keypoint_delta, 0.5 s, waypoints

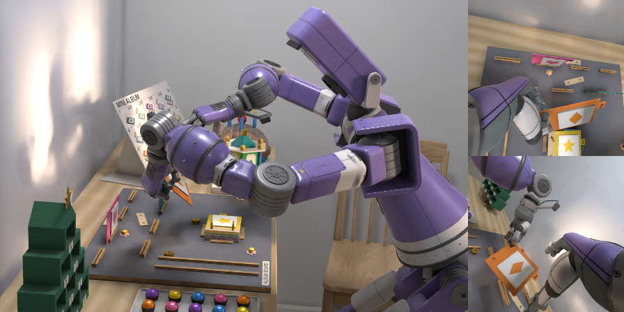R -76 516 1815, -47 88 3, -76 -38 -53, 96, tips 15 -12 123, 23 103 125, 6 106 126, -10 40 66. L -120 600 1703, 51 57 64, 65 -75 13, 0, tips 18 -39 105, 19 -52 108, 7 -44 65, -10 -42 57. Base. Camera 763, 2 28 96, 100 -6 0

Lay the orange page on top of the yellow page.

R500501501500499500500499499t500500500i500502499m500500500r500500500 L517516528512431526523438529t503483490i504516488m500499498r499499499 B500500500
